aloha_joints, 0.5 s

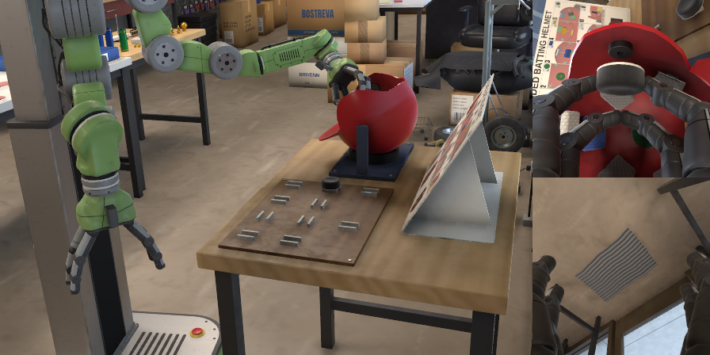R joints 63 -19 71 61 120 148 18, 260 -549 96, 0 0 -100, 78 63 0, 126, tips 18 -74 147, 18 74 147, -18 74 147, -18 -74 147. L joints 30 9 54 35 99 -112 -19, 633 263 181, 48 -75 -46, -59 12 -80, 38, tips 19 26 146, 18 -28 147, -18 -5 140, -18 5 140. Torso joints 680. Base. Camera 730 -1446 629, -20 91 -36, 98 19 -6
[0.530, 0.163, 0.946, 0.606, 1.731, -1.958, -0.337, 0.30, 0.019, 0.026, 0.146, 0.018, -0.028, 0.147, -0.018, -0.005, 0.140, -0.018, 0.005, 0.140, 1.102, -0.333, 1.234, 1.065, 2.096, 2.580, 0.314, 1.00, 0.018, -0.074, 0.147, 0.018, 0.074, 0.147, -0.018, 0.074, 0.147, -0.018, -0.074, 0.147, 0.680, 0.000, 0.000, 0.000]

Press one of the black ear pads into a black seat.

[0.478, 0.143, 0.931, 0.631, 1.687, -1.885, -0.360, 0.18, 0.019, -0.008, 0.131, 0.018, 0.021, 0.121, -0.018, 0.017, 0.126, -0.018, -0.016, 0.126, 1.102, -0.334, 1.235, 1.065, 2.096, 2.581, 0.313, 1.00, 0.018, -0.074, 0.147, 0.018, 0.074, 0.147, -0.018, 0.074, 0.147, -0.018, -0.074, 0.147, 0.680, 0.000, 0.000, 0.000]
